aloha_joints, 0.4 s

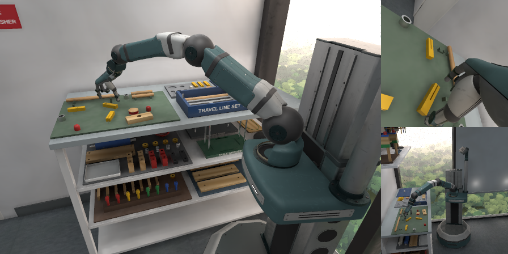R joints 37 52 53 37 -16, 672 -447 57, -6 -15 -99, 91 -41 0, 55, tips 15 -1 124, 15 94 125, 6 44 74. Torso joints 472. Base. Camera 378 573 460, -7 -87 -49, -100 8 1
[0.638, 0.901, 0.921, 0.651, -0.271, 0.57, 0.015, -0.001, 0.124, 0.015, 0.094, 0.125, 0.006, 0.044, 0.074, 0.472, 0.000, 0.000, 0.000]

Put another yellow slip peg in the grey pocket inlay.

[0.637, 0.911, 0.960, 0.601, -0.270, 0.57, 0.015, -0.001, 0.124, 0.015, 0.094, 0.125, 0.006, 0.044, 0.074, 0.472, 0.000, 0.000, 0.000]
